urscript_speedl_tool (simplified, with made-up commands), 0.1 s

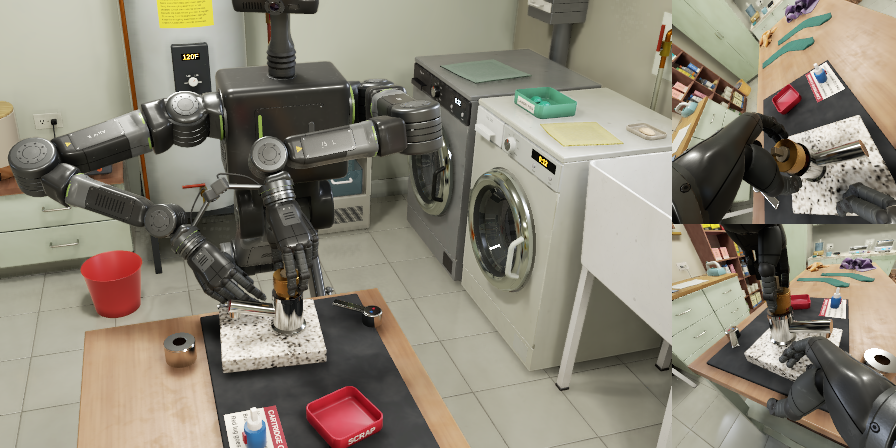R -167 792 1209, 64 74 21, 35 -4 -94, 58, tips 15 11 124, 24 83 126, 6 84 125, -10 40 66, -21 39 60. L -89 701 1111, 0 100 0, -47 0 88, 61, tips 15 -8 124, 24 -84 125, 6 -84 125, -10 -41 66, -21 -39 59. Base. Camera 850, 0 47 88, 100 0 0

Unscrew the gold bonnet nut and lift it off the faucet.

right: speedl(in_tool([0.000, 0.000, 0.000, 0.00, 0.00, 0.00]), a=5)
right: rq_move(97)
right: set_thumb([0.000, 0.000, 0.000])
right: set_index([0.000, 0.000, 0.000])
right: set_middle([0.000, 0.000, 0.000])
right: set_ring([0.000, 0.000, 0.000])
right: set_little([0.000, 0.000, 0.000])
left: speedl(in_tool([0.000, 0.000, 0.000, -0.03, 0.03, 1.92]), a=5)
left: rq_move(92)
left: set_thumb([0.000, 0.000, 0.000])
left: set_index([0.000, 0.000, 0.000])
left: set_middle([0.000, 0.000, 0.000])
left: set_ring([0.000, 0.000, 0.000])
left: set_little([0.000, 0.000, 0.000])
set_base([0.000, 0.000, 0.00])
